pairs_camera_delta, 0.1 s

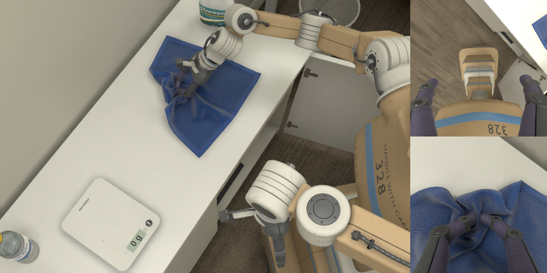R -76 -143 1392, -55 41 73, -18 -91 37, 1, tips 0 -9 146, 0 8 147. L 121 160 885, 10 35 93, -19 -91 37, 126, tips 0 75 146, 0 -74 147. Camera 1996, -3 -37 -93

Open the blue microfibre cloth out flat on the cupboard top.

R: position x=-22 y=+8 z=-8 rotation rx=-1.1 ry=-6.5 rz=+4.1 grip=-1 thumb thumb_x=+0 thumb_y=+34 thumb_z=-23 index index_x=+0 index_y=-48 index_z=-39 | L: position x=+0 y=+0 z=+0
